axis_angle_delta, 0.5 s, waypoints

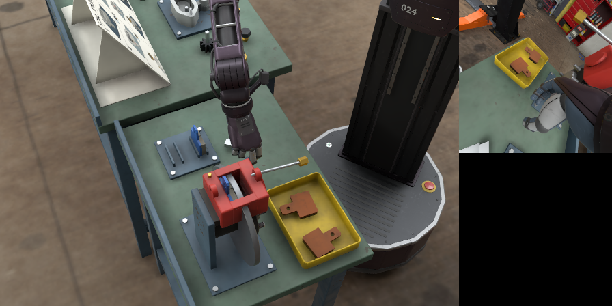R 512 -230 898, -14 -19 -97, 59 78 -23, 34, tips 13 16 104, 20 63 105, 5 63 105, -8 34 55, -18 33 50. Base. Camera 1209 114 1952, -51 -29 -81, -48 88 0

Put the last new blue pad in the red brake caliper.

position: -1.2 -8.0 1.8; rotation: -0.10 0.03 0.99 50.3; gripper: 3.4; thumb: 0.0 0.0 0.0; index: 0.0 0.1 0.0; middle: 0.0 0.0 0.0; ring: 0.0 0.0 0.0; little: 0.0 0.0 0.0
base: 0.0 0.0 0.0
